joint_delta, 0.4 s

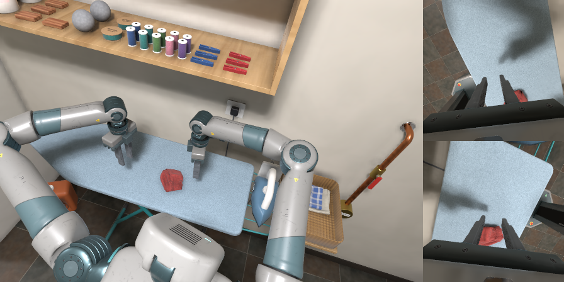R joints 112 5 -102 89 -66 82 -22, 552 82 985, -4 -1 -100, -98 -20 4, 47. L joints 128 64 -115 118 -72 90 -53, 494 370 1003, 0 -1 -100, 97 -24 1, 36. Torso joints 612. Base. Camera -81 -56 1844, 69 10 -72, 27 -96 11

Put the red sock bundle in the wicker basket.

R462351510275516548432500 L495552514446475553267500 B500500500
